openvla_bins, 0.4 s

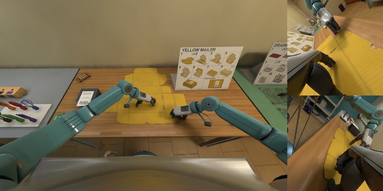R 200 143 609, -6 57 82, -98 -17 5, 7, tips 16 17 106, 20 34 76, 6 44 74. L 12 67 661, 2 54 84, -100 9 -3, 96, tips 15 11 122, 21 -103 125, 4 -104 125. Base. Head 0 55. Camera 593, 0 -58 -82

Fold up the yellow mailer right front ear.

128 127 145 128 129 127 17 128 128 128 128 128 128 128 128 128 127 128 128 128 127 127 223 128 128 128 128 128 128 128 129 129 128 128 128 128 128
